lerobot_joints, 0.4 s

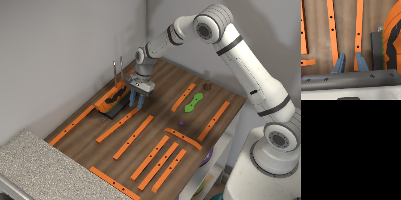R joints 11 45 96 30 45 62, 632 -28 78, 4 36 -93, 99 -10 0, 28. Torso joints 506. Base. Camera 106 820 1168, 32 -60 -73, -88 -48 0
{"j1.pos": 10.9, "j2.pos": 45.4, "j3.pos": 95.6, "j4.pos": 30.5, "j5.pos": 45.2, "j6.pos": 62.0, "grip.pos": 25, "t1.pos": 505.7, "forward.pos": 0.0, "left.pos": 0.0, "turn_left.pos": 0.0}

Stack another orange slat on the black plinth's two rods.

{"j1.pos": -5.2, "j2.pos": 41.8, "j3.pos": 101.8, "j4.pos": 5.5, "j5.pos": 36.2, "j6.pos": 95.5, "grip.pos": 25, "t1.pos": 505.6, "forward.pos": 0.0, "left.pos": 0.0, "turn_left.pos": 0.0}
